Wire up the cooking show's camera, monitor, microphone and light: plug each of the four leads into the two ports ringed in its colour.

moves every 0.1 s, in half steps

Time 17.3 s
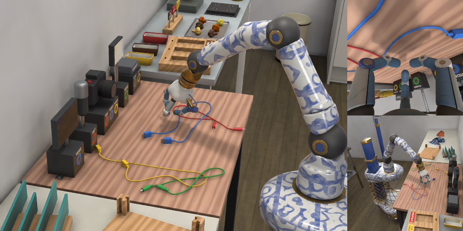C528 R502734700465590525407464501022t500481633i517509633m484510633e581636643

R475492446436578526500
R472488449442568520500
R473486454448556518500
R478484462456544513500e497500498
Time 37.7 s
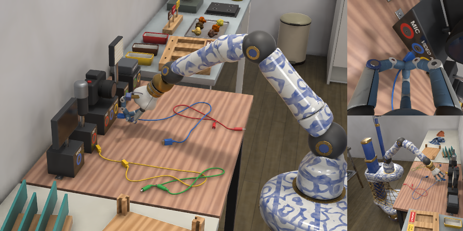C528 R466734691439577521493469595000t500491633i506503631m494506634e565646640

hold
hold
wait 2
R495502504498504503500t500515489i483491485m519486481
R489504505495506507500t500520483i477487476m525483471
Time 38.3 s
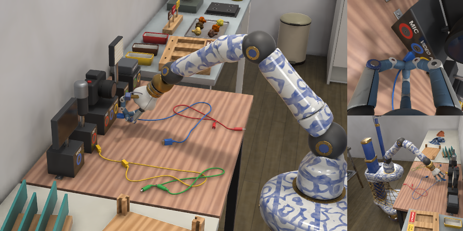C528 R465734692439576521496470595000t500492633i506503631m494507634e564646640

R487504505495506507500t500521482i476487475m526482469
R487504505497506508500t500521481i476487474m526482468
R489504505
R490504503
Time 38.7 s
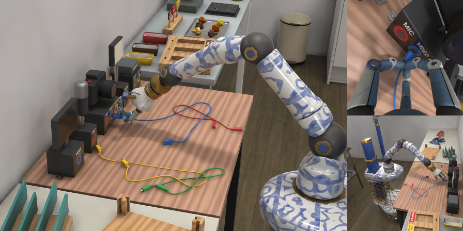C528 R462735693436574522500472596000t500492633i506503631m494507634e564648642

R489500502
R487500501
R487502501
Ri476486474
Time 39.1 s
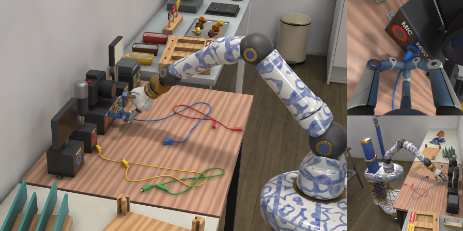C528 R462735694436574522500472596000t500492633i506503631m494507634e563649643

hold
hold
R493500495
R499500494
